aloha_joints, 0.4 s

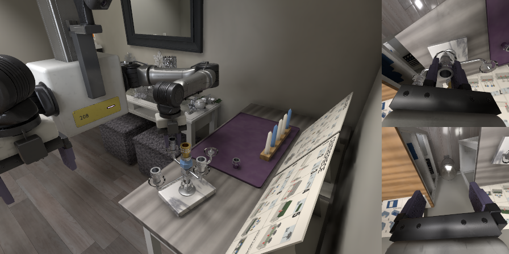R joints 110 57 -87 98 -76 108 -136, 500 -340 332, 0 0 -100, 0 100 0, 94. L joints 94 24 -86 107 -85 94 -135, 466 42 196, 0 0 -100, 61 79 0, 29. Torso joints 358. Base. Camera 905 -400 593, -55 68 -48, 79 62 -2
[1.639, 0.425, -1.502, 1.860, -1.482, 1.647, -2.358, 0.30, 1.921, 0.989, -1.515, 1.706, -1.322, 1.887, -2.378, 1.00, 0.358, 0.000, 0.000, 0.000]

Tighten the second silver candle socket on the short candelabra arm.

[1.639, 0.424, -1.502, 1.859, -1.483, 1.647, -2.366, 0.44, 1.921, 0.989, -1.515, 1.706, -1.322, 1.887, -2.378, 1.00, 0.358, 0.000, 0.000, 0.000]
